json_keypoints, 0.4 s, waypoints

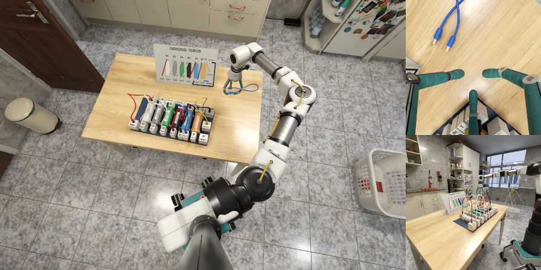R 570 -484 142, -1 0 -100, -91 42 1, 36, tips 0 -24 199, 21 12 199, -22 12 200. Base. Camera 45 -36 1122, 32 -15 -93, -44 -90 0
{"arm": {"points": [570.9, -484.4, 261.9, 595.4, -495.5, 141.7, 544.4, -472.1, 142.2], "thumb": [0.0, -24.3, 199.3], "index": [20.8, 12.2, 199.5], "middle": [-21.5, 12.4, 199.6]}, "base": [0.0, 0.0, 0.000]}

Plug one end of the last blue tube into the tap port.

{"arm": {"points": [631.0, -534.8, 166.9, 656.6, -546.6, 46.9, 605.1, -523.1, 47.0], "thumb": [0.0, -23.7, 199.2], "index": [20.4, 12.1, 199.4], "middle": [-21.7, 12.4, 199.3]}, "base": [0.1, 0.1, 0.000]}
